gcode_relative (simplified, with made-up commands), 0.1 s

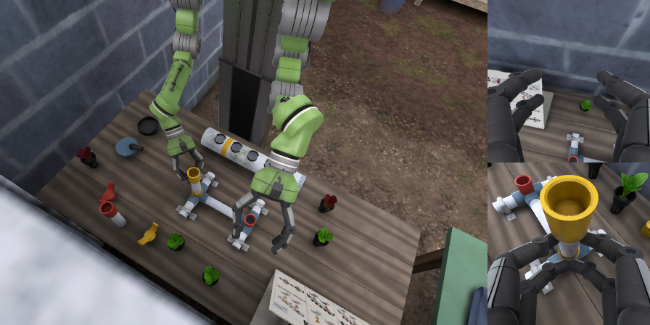R 433 49 928, 41 63 -66, 84 -54 1, 21, tips 19 -18 145, 18 20 146, -18 5 141, -18 -5 141. L 605 347 1248, 78 12 -62, 15 -99 0, 66, tips 18 41 147, 18 -41 147, -18 -41 146, -18 41 147. Base. Camera 771 351 1825, -46 -17 -87, -47 88 8

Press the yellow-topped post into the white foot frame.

T1 G91 G1 X0.0 Y0.0 Z0.0 A0.0 B0.0 C0.0 S21.4
T1 M100 (thumb) 0.0 -3.6 1.0
T1 M100 (index) 0.0 5.1 1.1
T1 M100 (middle) 0.0 3.2 1.1
T1 M100 (ring) 0.0 -3.0 1.0
T2 G91 G1 X0.0 Y0.0 Z0.0 A0.0 B0.0 C0.0 S66.5
